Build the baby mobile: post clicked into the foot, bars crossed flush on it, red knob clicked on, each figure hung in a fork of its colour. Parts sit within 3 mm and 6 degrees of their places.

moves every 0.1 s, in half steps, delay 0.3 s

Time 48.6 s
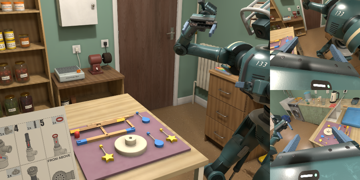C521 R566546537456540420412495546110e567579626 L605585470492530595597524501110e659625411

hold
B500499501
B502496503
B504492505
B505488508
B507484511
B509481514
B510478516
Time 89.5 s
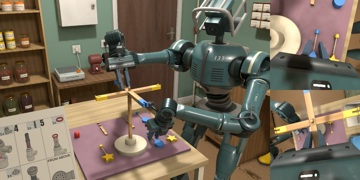C521 R488594492522587455410500457019e490586578 L516655499475587543590504543026e603621466

hold
hold
R500498500 L500498500
R497490503 L501490498501500503500
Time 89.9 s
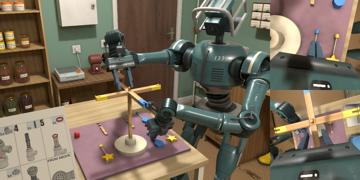C521 R488594492522587455410500457043e490586578 L516655499475587543590504543002e603621466

R493478508 L500480494503498505500
R483462513500502500500 L501472484505496510500
R470452515501508498503 L505468472508492515500
R443462513501518498500 L508470458511490523500
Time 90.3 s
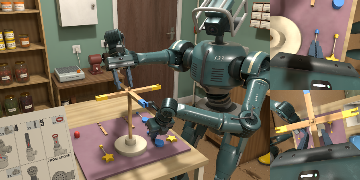C521 R487591492522587455410500457043e490585578 L516653498473586544590505544002e604621465

R421482510501526498500 L507472454514488528500
R406512509501534498500 L506474456514484528500
R404538510498536499500 L505472460514482528500
R410560512496538501500 L502470469512480527500
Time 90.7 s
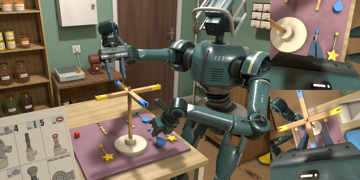C521 R475584495518586453405502468046e491578578 L518646490457577548584516551002e614623462

R415574514496538501500 L501468479512480527500
R423580515496538501500 L501464492511478525500e544526508
R428584514496538501500 L500464500510474522500
R436586515496538501500 L501466504510472520500
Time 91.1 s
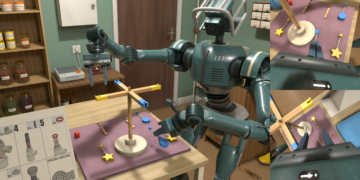C521 R455596498504585448400502496046e488583583 L518639483435561546572527565002e626627461

R442590517496538501500 L501468504511472523500
R450594517497538501500 L499472502509474524500
R458596520497538501500e500556525 L497474501507476523500
R468596521497536503500 L496478501505478523500
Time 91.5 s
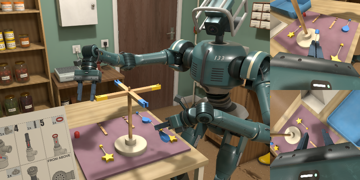C521 R441615501488584447403502525046e486593590 L519632483418545535552531580002e634632463

R475592519499532504500 L496480501503480524500
R483570513499524504500 L495484503500484519500
R489546509499516504500 L497490503501490511500
R494522504 L497496501501496504500
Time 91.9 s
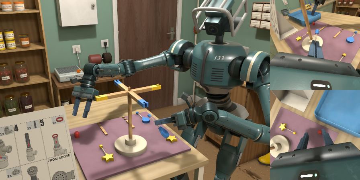C521 R433636506473583451413501550046e486605596 L518626484407528522531536588002e639638467

R499506502500502500500
hold
hold
hold
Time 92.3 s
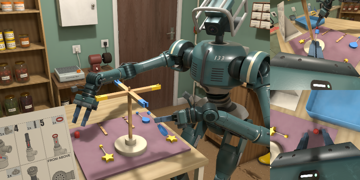C521 R432642507468582452417500556046e487608597 L518625484404523518525537589002e639641469

hold
R497508497
R494520494
R492532491
R490538491
R491536489
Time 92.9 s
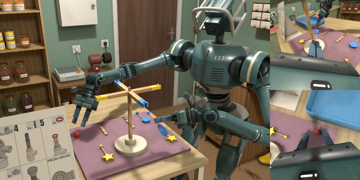C521 R431643507468582452417500556046e487608597 L518625484404523518526537589002e639641469

R492530491
R496522494
R497512497
R499504497
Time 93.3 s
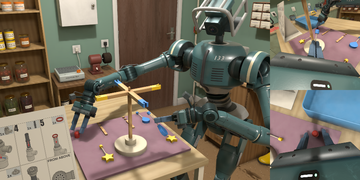C521 R429651504468582452417500556046e489610592 L518625484404523518526537589002e639641469

hold
hold
R500500500500500500460
R500500500500500500460
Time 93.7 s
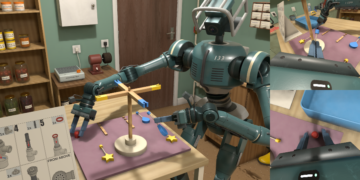C521 R429653504468582452417500556046e489611592 L518625484404523518526537589002e639641469

R500500500500500500460
R500500500500500500464
hold
hold
R500494500
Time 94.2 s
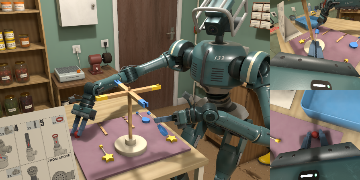C521 R429653504468582452417500556023e489611592 L518625484404523518526537589002e639641469

R502482501
R505462497500498500500
R509440492500496500500
R515424486502492501500
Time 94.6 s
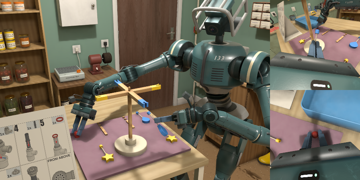C521 R429651504468582452417500556023e489610592 L518625484404523518526537589002e639641469

R526414479503488499500
R537410470503486499500
R545412466503486499500
R549414466501486496500
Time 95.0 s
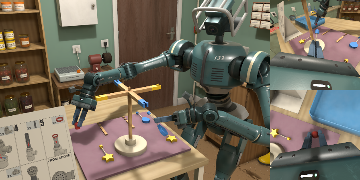C521 R432638502470582452415500552023e488606591 L518625484404523518526537589002e639641469

R551416468502488494500
R554416470500488494500
R556416470499488496500
R557416475499486497500
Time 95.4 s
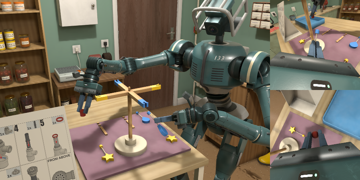C521 R443617493478584450409501542023e488594584 L518625484404523518526537589002e639641469

R560418478496486499500
R564420479496484501500
R566422480497482503500
R569428476496482505500
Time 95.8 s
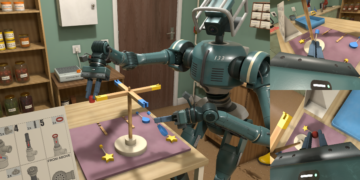C521 R456598488485583447406504533023e490585579 L518625484404523518526537589002e639641469

R577440471498480506500
R583458466499482504500
R587476461499482502500
R576494466502484501500
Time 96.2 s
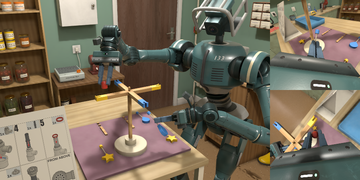C521 R471583482490582443402501519023e492578575 L518625484404523518526537589002e639641469

R559508480502490501500e511512478
R540514494500494500500e501516492
R520516504e494518504
R506512506e494510504
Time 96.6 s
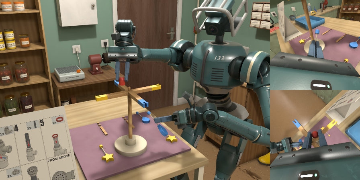C521 R486580476495582443400500509023e495576570 L518625484404523518526537589002e639641469

R503506503
hold
hold
hold
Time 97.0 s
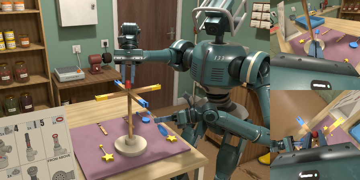C521 R490582476496582443400500507023e495580569 L518625484404523518526537589002e639641469

hold
R500500506
R502502513
R503502522
R504502525502500501500
R504502520
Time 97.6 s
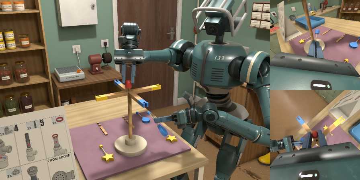C521 R491583477496582443400500507023e495580570 L518625484404523518526537589002e639641469

R503504511
R501508504
R500512500
R498516499
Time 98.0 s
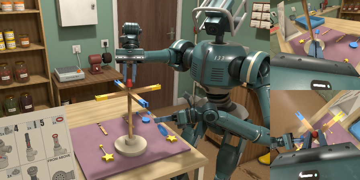C521 R492583482496582443400500507023e492582574 L518625484404523518526537589002e639641469

R498518499
R500518500
R501518498
R501518498
